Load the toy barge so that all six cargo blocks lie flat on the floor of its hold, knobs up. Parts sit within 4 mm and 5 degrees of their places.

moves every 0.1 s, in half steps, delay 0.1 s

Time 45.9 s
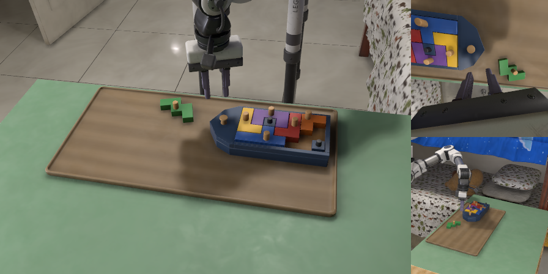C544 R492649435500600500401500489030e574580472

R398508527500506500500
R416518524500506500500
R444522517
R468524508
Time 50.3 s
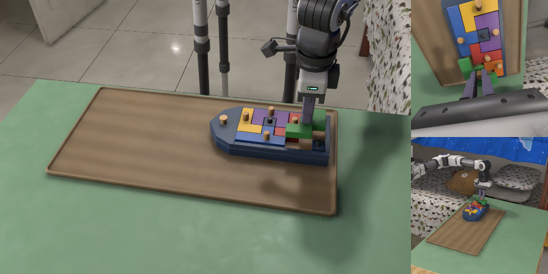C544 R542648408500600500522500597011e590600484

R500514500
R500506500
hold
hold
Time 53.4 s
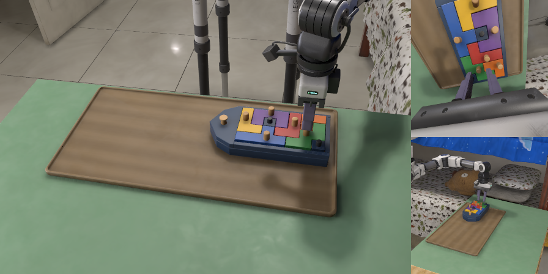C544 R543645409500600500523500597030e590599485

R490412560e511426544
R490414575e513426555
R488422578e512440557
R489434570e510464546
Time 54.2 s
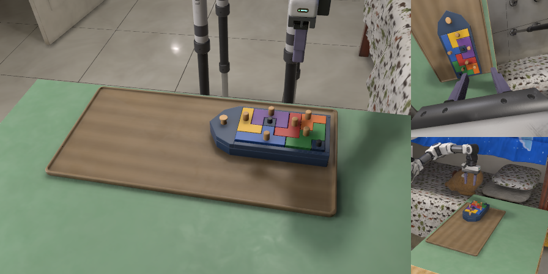C544 R539621430500600500523500597050e593582499

hold
hold
hold
hold
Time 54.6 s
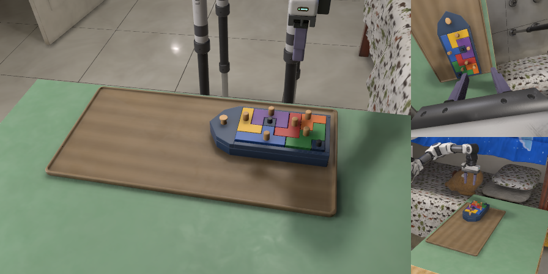C544 R539621430500600500523500597050e593583499

hold
hold
hold
hold
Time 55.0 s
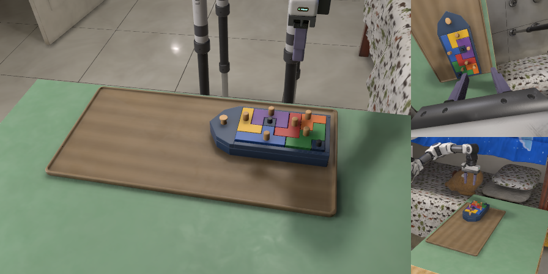C544 R539621430500600500523500597050e593583499

done
